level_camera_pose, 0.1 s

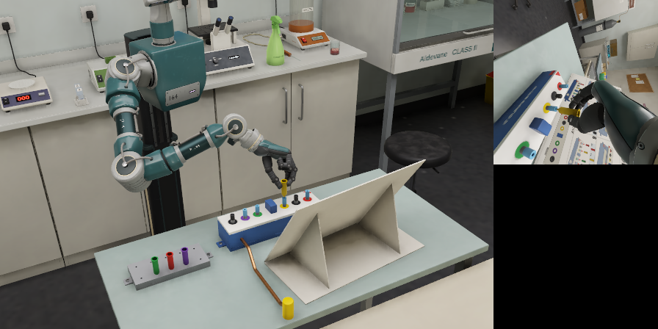R 79 818 1331, 25 82 -52, 91 0 42, 11, tips 15 32 124, 24 58 125, 6 58 125, -10 42 57, -22 41 52. Base. Camera 968, -2 49 87, 100 4 0
R520704583525582448591500542011t500500500i500500500m500500500r500500500l500500500 B500500500

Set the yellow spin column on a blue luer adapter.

R520706583525582448591500542000t501506498i499497499m500497499l501500500
